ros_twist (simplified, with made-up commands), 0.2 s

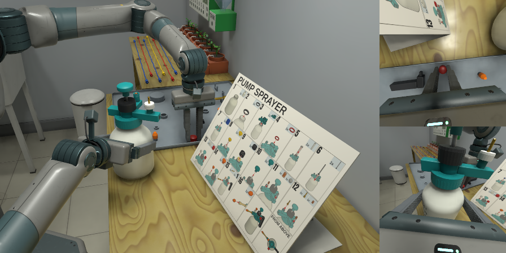R 456 189 93, 2 91 -42, 100 -2 0, 117. L 584 375 21, 1 0 -100, -84 -54 -1, 25. Base. Camera 836 -485 593, -25 82 -51, 96 29 0

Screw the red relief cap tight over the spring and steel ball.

right_twist: {linear: {x: 0.000, y: 0.000, z: 0.000}, angular: {x: 0.00, y: 0.00, z: 0.00}}
right_gripper: {position: 0.107}
left_twist: {linear: {x: -0.003, y: -0.004, z: 0.121}, angular: {x: -0.01, y: 0.01, z: 0.04}}
left_gripper: {position: 0.019}
cmd_vel: {linear: {x: 0.000, y: 0.000}, angular: {z: 0.00}}
